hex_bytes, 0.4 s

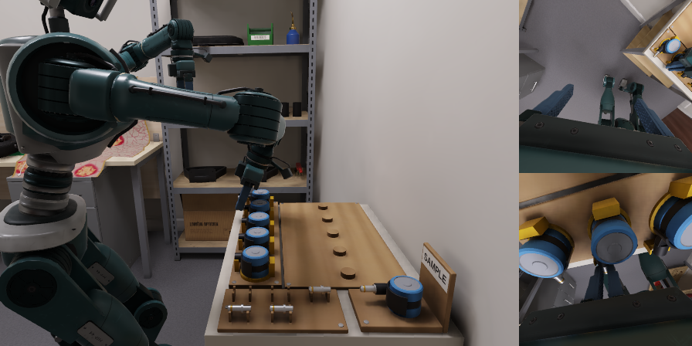R -58 347 896, -38 93 2, -3 0 -100, 9. L -233 86 1123, 0 100 0, 39 0 -92, 110. Base. Camera 387, -1 28 96, 100 2 0

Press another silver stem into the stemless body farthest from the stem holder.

7CD80081C800800800FEF8008008008008008000008047FE7FF
